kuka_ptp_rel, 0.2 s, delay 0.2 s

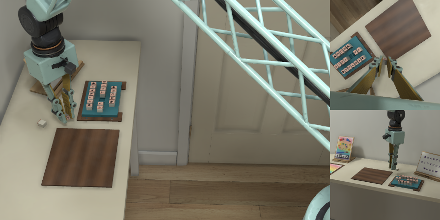R joints 38 60 84 0 40 5, 722 -544 66, -5 4 -100, 68 73 0, 17. Torso joints 244. Base. Camera 406 424 1035, 1 -71 -70, -100 -2 1

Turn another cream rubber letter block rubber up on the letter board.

PTP_REL {A1 0.25, A2 2.42, A3 -4.43, A4 1.75, A5 9.42, A6 1.79}
GRIP(10.0)
